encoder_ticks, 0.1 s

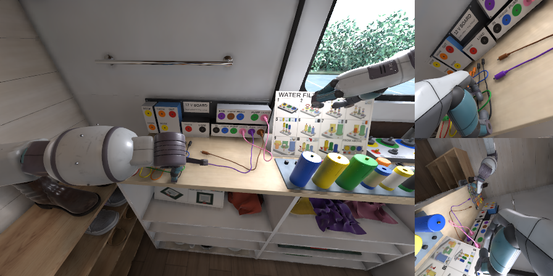R joints 150 84 -93 116 112 -57 -67, 679 -377 284, 64 -6 -77, 8 100 -1, 13, tips 24 35 134, 26 82 135, 8 54 93. L joints 116 46 -90 129 42 -99 84, 651 136 0, -1 21 -98, -99 -13 -2, 14, tips 24 -34 133, 26 -82 134, 9 -54 92. Torso joints 289. Base. Head 0 35. Camera 262 0 455, 81 0 -58, 0 -100 0
3754,3003,986,3367,3320,1405,1286,13,24,35,134,26,82,135,8,54,93,3367,2571,1023,3517,2525,922,3006,14,24,-34,133,26,-82,134,9,-54,92,289,0,0,2048,2047,2452

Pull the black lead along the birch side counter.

3754,3002,986,3366,3320,1405,1285,13,25,34,133,25,82,136,8,54,93,3364,2570,1020,3515,2524,925,3006,11,24,-37,134,26,-79,135,9,-54,92,289,0,0,2048,2047,2452
